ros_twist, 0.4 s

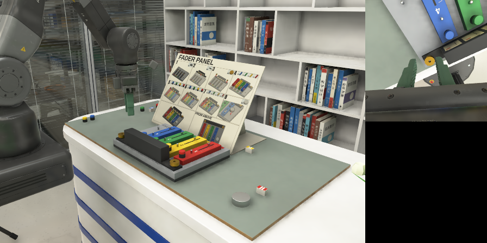R 425 -4 137, 0 -1 -100, -40 -92 1, 34. Base. Camera -120 -880 465, 62 70 -34, 75 -67 -1

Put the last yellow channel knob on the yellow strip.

twist: {linear: {x: -0.008, y: 0.299, z: 0.000}, angular: {x: 0.01, y: 0.01, z: 0.14}}
gripper: {position: 0.034}
cmd_vel: {linear: {x: 0.000, y: 0.000}, angular: {z: 0.000}}
